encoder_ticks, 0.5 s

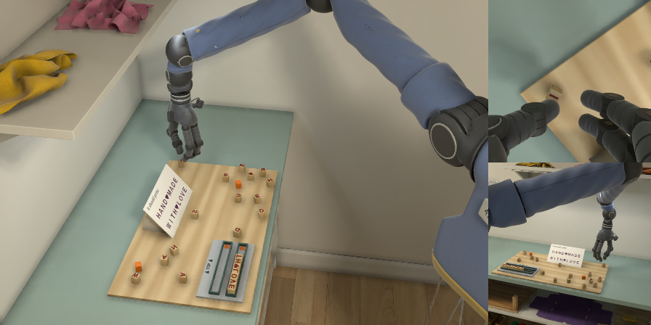R joints -8 110 -20 84 -63 25 -20, 507 -926 878, 1 5 -100, -29 96 4, 22, tips 0 -23 176, 15 22 178, -15 22 179. Torso joints 621. Base. Camera 1017 576 1920, -36 -74 -57, -90 43 1
1960,3294,1820,2999,1329,2329,1819,22,0,-23,176,15,22,178,-15,22,179,621,0,0,2048

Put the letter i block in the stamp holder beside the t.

1937,3279,1829,2969,1337,2314,1833,22,0,-23,176,15,22,178,-15,22,179,621,0,0,2048
